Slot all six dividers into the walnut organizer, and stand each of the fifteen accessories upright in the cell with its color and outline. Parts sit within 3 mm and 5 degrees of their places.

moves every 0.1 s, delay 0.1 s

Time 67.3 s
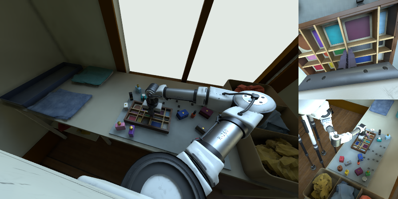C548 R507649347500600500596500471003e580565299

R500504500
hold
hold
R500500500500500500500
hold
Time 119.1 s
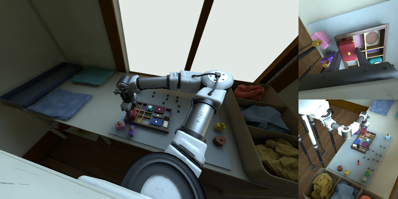C548 R474636345500600500528500596045e559560320

R500513499
R500517500
R500516500
R500513500
R500509500
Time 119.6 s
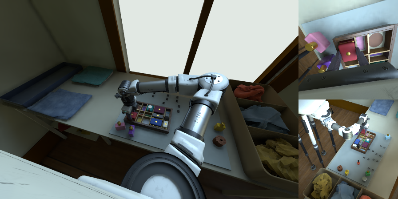C548 R474643345500600500528500596045e558563321

R500504500500500500511
R500501500
hold
hold
hold
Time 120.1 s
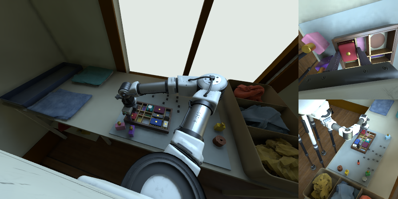C548 R474645345500600500528500596056e558564321

hold
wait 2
R500493500
R500485500
R501475497500499500500
R501470491500498500482
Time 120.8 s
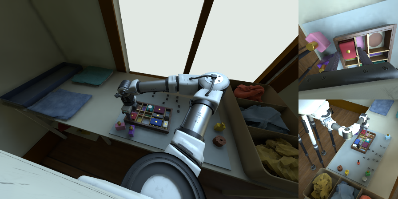C548 R474641345500600500528500596056e558562321

R502477477500496500500
R504489463500494500500
R505497455500492500500
R505500454499492500500
R504501466499494500500
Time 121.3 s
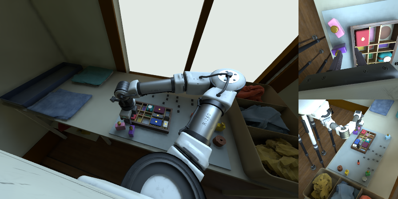C548 R475633326500600501516499599038e563555314

R502500480499496500500
R501500491
hold
R500500500500500500500
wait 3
R500503500
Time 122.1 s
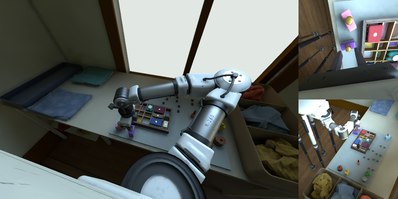C548 R476633320500600500513500599038e564555313

R500507500
R499514499
R499518499
R500515500
R500509500500500500462
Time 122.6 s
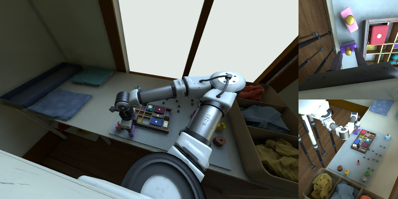C548 R476639320500600500513500599038e564557315

R500505500
R500503500
hold
hold
hold
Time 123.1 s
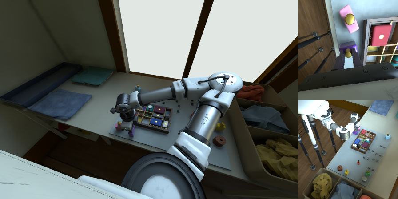C548 R476641320500600500513500599020e563559316

hold
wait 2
R500494500
R500486500
R501473502
R503464507e505488490
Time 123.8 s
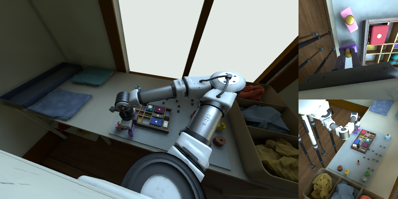C548 R476637320500600500513500599019e564557315

R507468518500502500500
R511478530500504500500
R516488544500505500500
R519496553500505500500
R521500557500506499500
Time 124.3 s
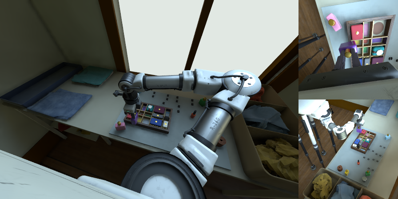C548 R482624336500600500519500598019e568554310

R521501557501506499500
R519503552501506500500
R517506544501505500500
R512511531501503500500
R506513518
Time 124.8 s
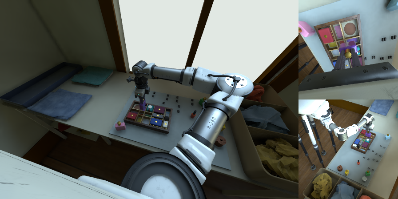C548 R492626362500600500528500596019e567558312

R502509507500501500500
hold
hold
hold
R500503499
R500507499
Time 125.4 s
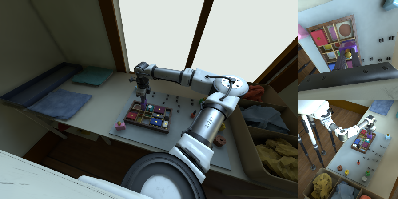C548 R493629365500600500530500596019e566560313

R500513499
R499517500500499500500
R499517500
R500514500
R500508500
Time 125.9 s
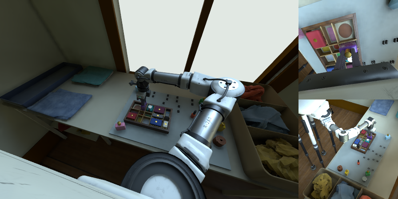C548 R493636365500600500529500596019e566563314

R500504500500500500511
hold
hold
hold
hold
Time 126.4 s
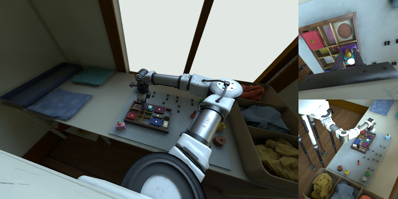C548 R493639365500600500529500596030e566565315

hold
R500493500
R500486500
R499481503500501500500
R498481508500503500508
R494489521500508500500
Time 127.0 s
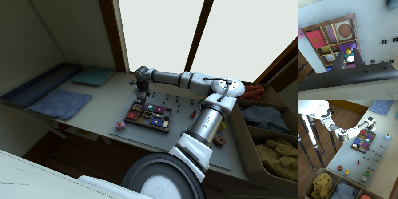C548 R493634366500600500529500596030e566562314

R490497536500512500500
R486500550500517500500
R484500558500520500500
R483501562500521500500
R483501562501521499500
